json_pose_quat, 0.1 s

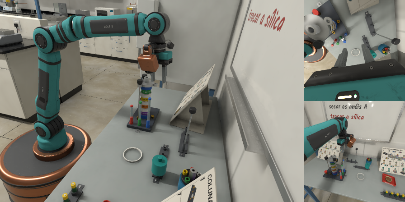R 771 -105 293, 11 -4 -99, 94 -32 12, 43. Camera 855 -831 588, -12 87 -49, 98 18 7
{"arm": {"position": [0.771, -0.105, 0.293], "rotation": [0.049, 0.812, 0.581, 0.032], "gripper": 0.043}}

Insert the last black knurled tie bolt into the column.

{"arm": {"position": [0.810, -0.131, 0.284], "rotation": [0.073, 0.667, 0.740, 0.033]}}
